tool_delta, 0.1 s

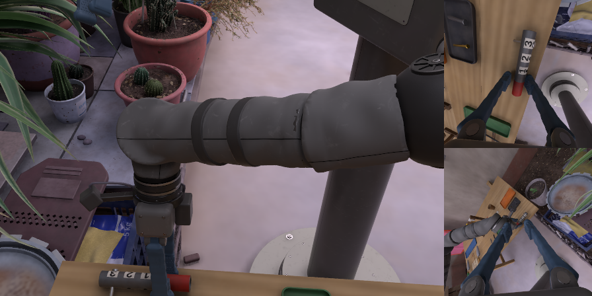R -188 291 621, -9 64 -76, -68 52 52, 30. L -90 616 378, -1 96 -26, 5 26 96, 33. Camera 637, 0 67 74, 100 0 0

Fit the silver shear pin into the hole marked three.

R500501500500500500500 L500505504500500500502
